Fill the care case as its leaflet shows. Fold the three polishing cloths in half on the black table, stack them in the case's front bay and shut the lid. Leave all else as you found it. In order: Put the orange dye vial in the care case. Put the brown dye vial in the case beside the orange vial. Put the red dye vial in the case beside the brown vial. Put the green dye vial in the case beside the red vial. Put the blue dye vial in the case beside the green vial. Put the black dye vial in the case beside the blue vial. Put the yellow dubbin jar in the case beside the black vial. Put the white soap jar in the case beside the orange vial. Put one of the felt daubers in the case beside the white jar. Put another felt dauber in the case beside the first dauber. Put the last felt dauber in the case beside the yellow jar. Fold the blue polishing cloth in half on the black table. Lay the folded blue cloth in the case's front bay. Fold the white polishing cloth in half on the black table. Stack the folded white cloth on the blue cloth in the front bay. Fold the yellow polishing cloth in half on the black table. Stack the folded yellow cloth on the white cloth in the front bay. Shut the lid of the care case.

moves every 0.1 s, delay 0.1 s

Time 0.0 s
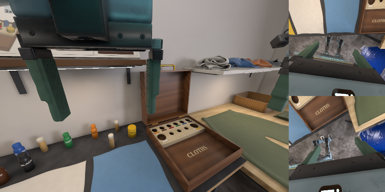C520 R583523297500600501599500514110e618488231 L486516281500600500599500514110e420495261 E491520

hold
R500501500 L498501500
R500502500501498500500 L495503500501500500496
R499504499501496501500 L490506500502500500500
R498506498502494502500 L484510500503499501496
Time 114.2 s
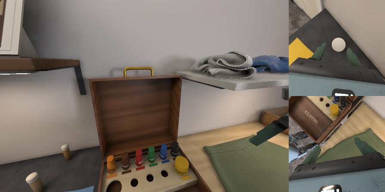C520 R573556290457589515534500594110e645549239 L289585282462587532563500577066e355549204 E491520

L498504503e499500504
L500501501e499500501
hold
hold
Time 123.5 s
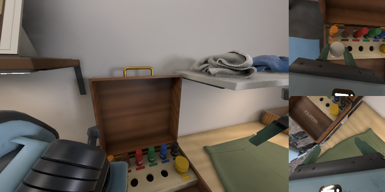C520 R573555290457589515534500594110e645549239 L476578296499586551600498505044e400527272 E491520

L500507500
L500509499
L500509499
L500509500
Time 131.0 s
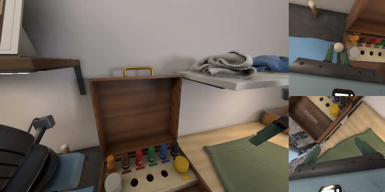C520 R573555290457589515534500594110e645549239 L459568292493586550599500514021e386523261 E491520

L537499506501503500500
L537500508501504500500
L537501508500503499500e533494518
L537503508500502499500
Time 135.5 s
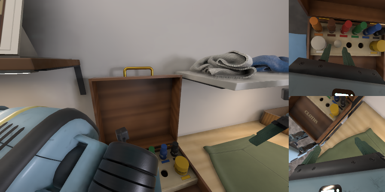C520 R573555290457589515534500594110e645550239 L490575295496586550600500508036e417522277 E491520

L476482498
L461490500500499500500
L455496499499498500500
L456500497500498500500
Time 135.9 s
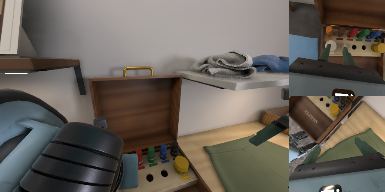C520 R574555290457589515534500594110e645550239 L476570294495586551600500509039e402521271 E491520

L458501496500498500500
L458500496500498500503e460508473
L457500497e461508469
L458501498500499501500e463510468
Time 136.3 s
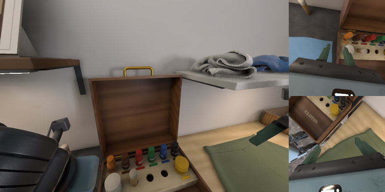C520 R573555290457589515534500594110e645549239 L459570293495586551599499512042e388524263 E491520

L459502502499498501500e466512468
L459503507499498500503
L459504514500498500500
L461506519
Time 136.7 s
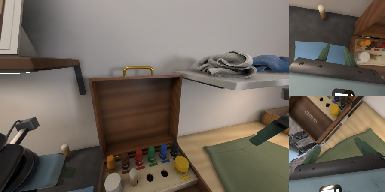C520 R573555290457589515534500594110e645549239 L439571295493586550599500514045e370532245 E491520

L465507523500498500500
L469508525
L473510530500498501500
L477513534501498501503e499507501
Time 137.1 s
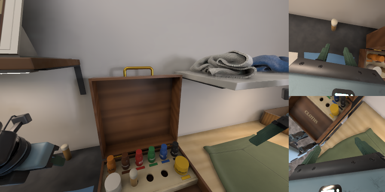C520 R573555290457589515534500594110e645549239 L425575307492587549599500517045e365538239 E491520

L483518534e502506506
L488520532501499500500e504508510
L493521527e505507511
L496521521e504507510
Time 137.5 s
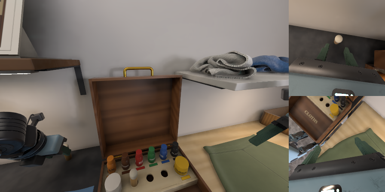C520 R573555290457589515534500594110e645549239 L419584320491586550598500518048e366541242 E491520

L498516514500500500500
L499510507
L500505503
hold
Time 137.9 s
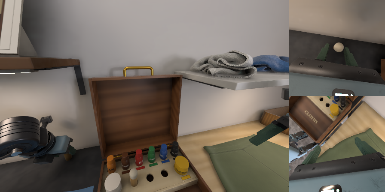C520 R573555290457589515534500594110e645549239 L418589325491586549598500518048e367543245 E491520

L501500500
hold
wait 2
L500499500500500500496
hold
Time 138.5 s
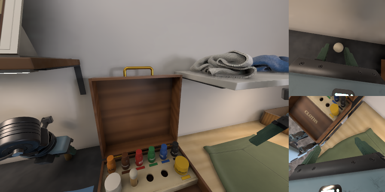C520 R573555290457589515534500594110e645549239 L418589325491586550598500518047e367543245 E491520

L500500500500500500496
hold
L500500500500500500496
hold
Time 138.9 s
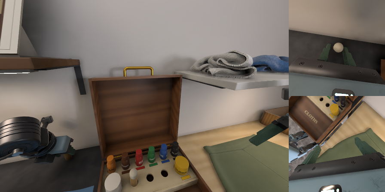C520 R573555290457589515534500594110e645549239 L418588325491586550598500518036e367543245 E491520

L500500500500500500496
hold
L500500500500500500496
hold
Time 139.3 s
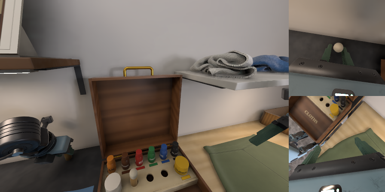C520 R573555290457589515534500594110e645549239 L418588325491586550598500518028e367543245 E491520

L500500500500500500496
hold
L500500500500500500496
hold
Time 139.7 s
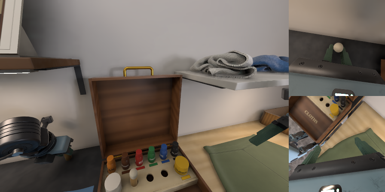C520 R573555290457589515534500594110e645549239 L418588325491586550598500518021e367543245 E491520

L500500500500500500496
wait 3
L501496498
L502492496
L504489492
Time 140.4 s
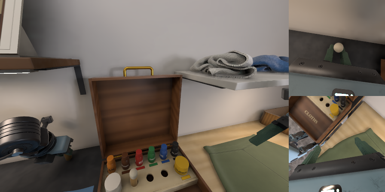C520 R573555290457589515534500594110e645549239 L418587324491586550598500518021e367542244 E491520

L507488486
L512489477
L516491469
L519492466
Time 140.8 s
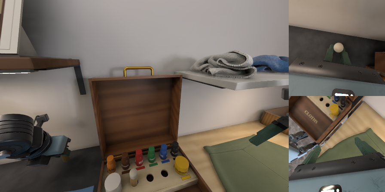C520 R573555290457589515534500594110e645549239 L423582316491586550598500518021e366541242 E491520

L522493467
L525492470
L526489473e507486509
L527487476500501499500
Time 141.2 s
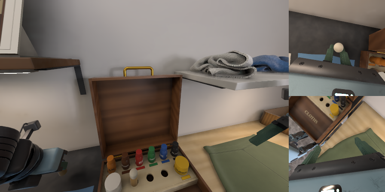C520 R573555290457589515534500594110e645549239 L432579302491586550598500518021e368537244 E491520

L529485477500502499500
L531485479499502500500
L533486482499502500500
L534489486500502500500
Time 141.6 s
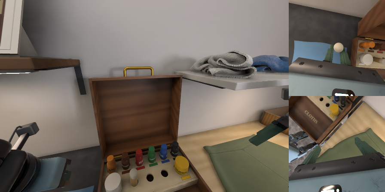C520 R573555290457589515534500594110e645549239 L445572292492586550599500516021e376529253 E491520

L534492490500502500500e528482524
L535495494500502500500e531483524
L537498496500502500500e535486525
L539498497500503500500e536488524
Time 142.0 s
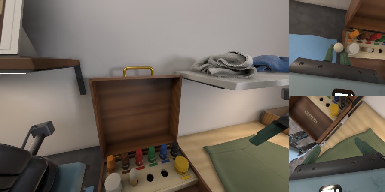C520 R573555290457589515534500594110e645549239 L461569288493586551599500513021e390522263 E491520

L539498497e537489522
L539499498500502499500e538491519
L539500499500503500500
L539501501500503500500
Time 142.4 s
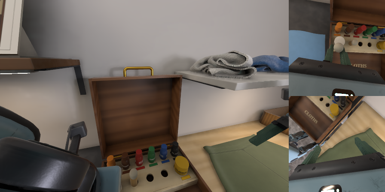C520 R573555290457589515534500594110e645549239 L478569287495586551600500510021e407518272 E491520

L539501503
L538504507500502500500
L536506513500503500500
L530508521
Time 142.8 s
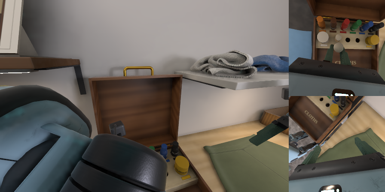C520 R574555290457589515534500594110e645549239 L495570289496586551600500506021e424518278 E491520

L522510526
L512513524501501499500
L506514519e503507503
L501512512
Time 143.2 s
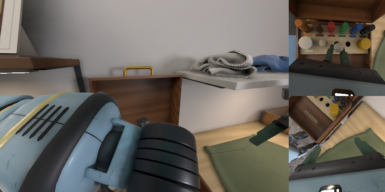C520 R573555290457589515534500594110e645549239 L503575299498586551600500505021e429522280 E491520

L500508505
L499505502
hold
hold
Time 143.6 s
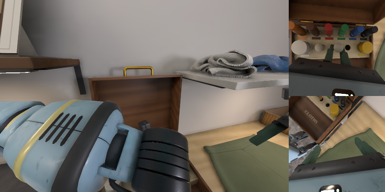C520 R573555290457589515534500594110e645549239 L504578302498586551600499505021e429523280 E491520

hold
L500502500
L499503500
L499504500
L499504500
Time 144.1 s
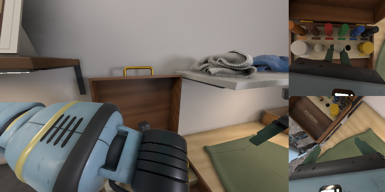C520 R573555290457589515534500594110e645549239 L503579302498586551600499505021e428524281 E491520

hold
hold
hold
L500502500
L500504500
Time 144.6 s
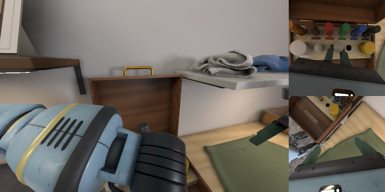C520 R573555290457589515534500594110e645549239 L503580302498586551600499505021e428524281 E491520

L500505500
L500505500
L500506500
L500507500
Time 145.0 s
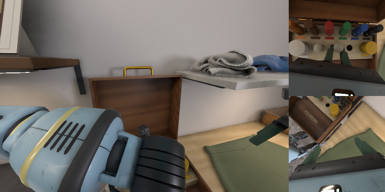C520 R573555290457589515534500594110e645549239 L503582302498586551600499505021e428525281 E491520

L500508500
L500509500
L500508500
L500505500
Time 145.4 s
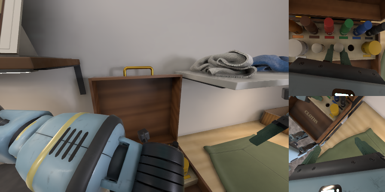C520 R573555290457589515534500594110e645549239 L503586302498586551600499505021e429528282 E491520

hold
hold
L500502499499500500515
hold
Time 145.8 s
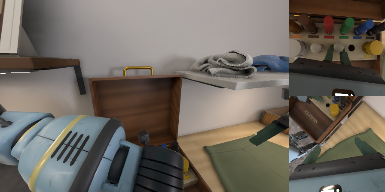C520 R573555290457589515534500594110e645549239 L503586302498586552600499505021e429528282 E491520

L500502500
hold
hold
hold
L500494499
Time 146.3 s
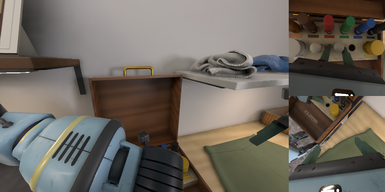C520 R573555290457589515534500594110e645549239 L503587302498586551600499505036e429528282 E491520

L500487497
L500478494
L500472492
L498470492
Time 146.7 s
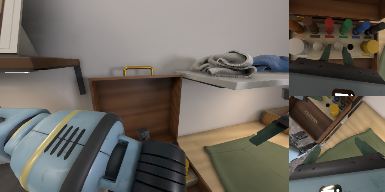C520 R573555290457589515534500594110e645549239 L503581300498586551600499505036e428525281 E491520

L492473493500499501500
L476480494500498501500
L460488496500497500503
L454494497500496500500
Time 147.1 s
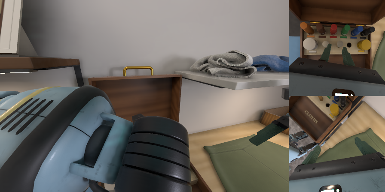C520 R573555290457589515534500594110e645549239 L498570297497586551600500506036e423519278 E491520

L455499496500496500500e458501486
L457501496500497500500e460501483
L457501496499497500500
L457500497499497500500
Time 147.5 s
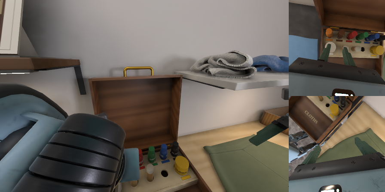C520 R573555290457589515534500594110e645550239 L476569295494586551599500511039e400520270 E491520

L456500497500496500500
L456501496500496501500
L457501496500497501503
L457501497500497500500
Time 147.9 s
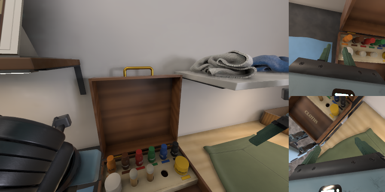C520 R573555290457589515534500594110e645550239 L459569294492586550599500516039e387524262 E491520

L457501497500497500500e465510464
L457501496500497500500
L457501495500496501500
L457502495500496501500
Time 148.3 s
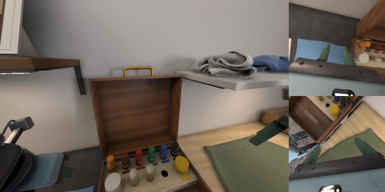C520 R573555290457589515534500594110e645550239 L438570292490586550598499521042e368531242 E491520

L457502496500497500500
L457502496499497500500
L456503496499496500500
L457503497500496500500
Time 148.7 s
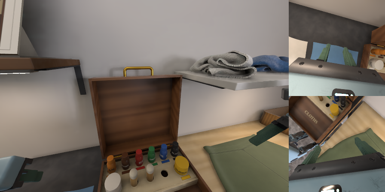C520 R573555290457589515534500594110e645550239 L421570290487586549597500525042e361537229 E491520

L457503497500497500503
L457503498500497501500
L457503499500497501500
L456503500500496500500
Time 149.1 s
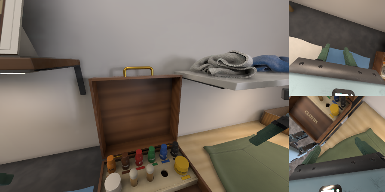C520 R573555290457589515534500594110e645550239 L399572289485586548595500531045e356545208 E491520

L454503501501496500500
L453504503501497500500
L451504504500497501500
L450505505500496501500
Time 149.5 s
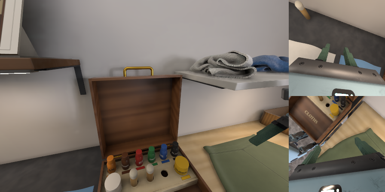C520 R573555290457589515534500594110e645549239 L379574290483586547594500535045e355549198 E491520

L451505506500496500503
L452506506500497500500
L454506508500497501500
L459508509500496501500
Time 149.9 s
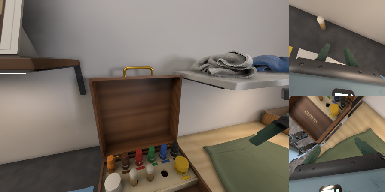C520 R573555290457589515534500594110e645549239 L357576293480587546592500540048e356549195 E491520

L464509510501496500500
L470511511500497500500
L476513512500498501500
L484518515
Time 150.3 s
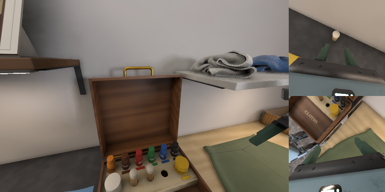C520 R573555290457589515534500594110e645549239 L343580297478587545590500544048e355549198 E491520

L490520517
L494517514
L497511509
L500505504
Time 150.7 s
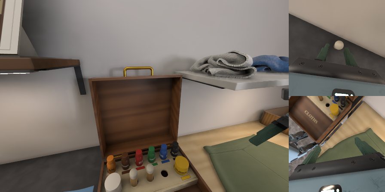C520 R573555290457589515534500594110e645549239 L338588303477587545590500545048e355550203 E491520

hold
hold
hold
L500499500500499500496
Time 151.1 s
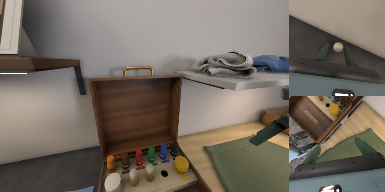C520 R573555290457589515534500594110e645549239 L338589304477586545589500545048e355550203 E491520

hold
L500500500500500500496
hold
L500500500500500500496
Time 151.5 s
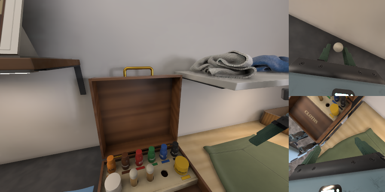C520 R573555290457589515534500594110e645549239 L338589304477586545589500545040e355550203 E491520

hold
L500500500500500500496
hold
L500500500500500500496
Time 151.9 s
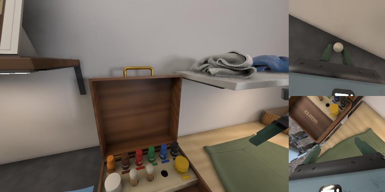C520 R573555290457589515534500594110e645549239 L338589304477586545589500545032e355550203 E491520

hold
L500500500500500500496
hold
L500500500500500500496
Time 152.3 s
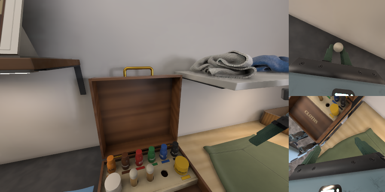C520 R573555290457589515534500594110e645549239 L338589304477586545589500545024e355550203 E491520

hold
L500500500500500500496
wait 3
L501496499
L503492497
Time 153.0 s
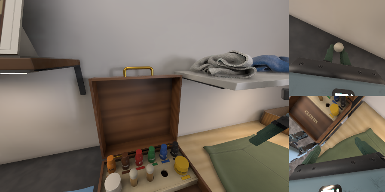C520 R573555290457589515534500594110e645549239 L339588304477586545589500545021e355550203 E491520

L507489494500501499500
L513488491
L520489489
L527490488500501500500
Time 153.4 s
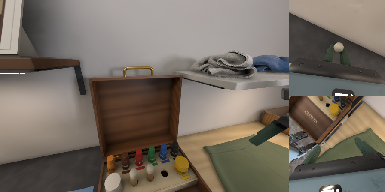C520 R573555290457589515534500594110e645549239 L344583300478586545590500544021e355550200 E491520

L533492488
L536494488500501499500
L539495489500501499500
L541495489500502500500
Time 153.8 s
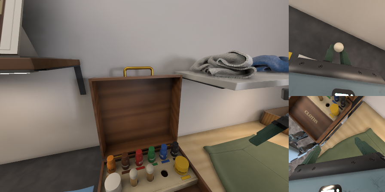C520 R573555290457589515534500594110e645549239 L360580295479586546590499543021e355549197 E491520

L541495491
L541495493500501499500
L540495496499502499500
L538495498499503500500
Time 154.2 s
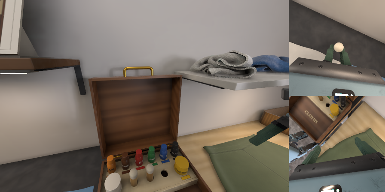C520 R573555290457589515534500594110e645549239 L378578292480586546591499541021e355549200 E491520

L538494498500504500500
L538493498500505499500
Re500500499 L538493499500505499500e501493522
L537492500500504500500e503492525
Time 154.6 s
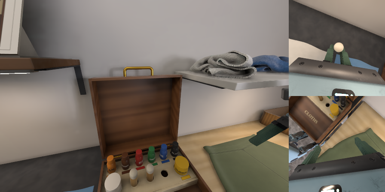C520 R573556290457589515534500594110e645550239 L394575291483586548594499535021e356548208 E491520

L538493499500504500500e504492526
L538494498499505500500
L538493499500505500500
L538493499500504500500
